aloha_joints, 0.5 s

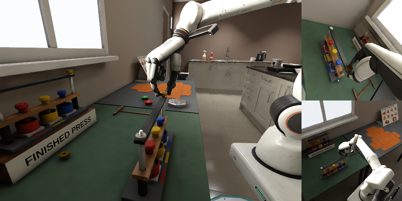R joints 26 -15 116 15 71 -87, 486 -75 193, 0 0 -100, 88 48 0, 11, tips 21 44 177, 23 89 177, 9 63 99, -14 59 88, -31 58 80. Torso joints 411. Base. Camera 509 453 337, 4 -94 -33, -100 -4 0
[0.457, -0.268, 2.027, 0.256, 1.240, -1.513, 0.08, 0.021, 0.044, 0.177, 0.023, 0.089, 0.177, 0.009, 0.063, 0.099, -0.014, 0.059, 0.088, -0.031, 0.058, 0.080, 0.411, 0.000, 0.000, 0.000]

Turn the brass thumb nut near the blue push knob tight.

[0.455, -0.269, 2.027, 0.255, 1.241, -1.509, 0.08, 0.003, 0.047, 0.177, 0.040, 0.089, 0.177, 0.009, 0.063, 0.098, -0.014, 0.059, 0.088, -0.030, 0.058, 0.080, 0.411, 0.000, 0.000, 0.000]
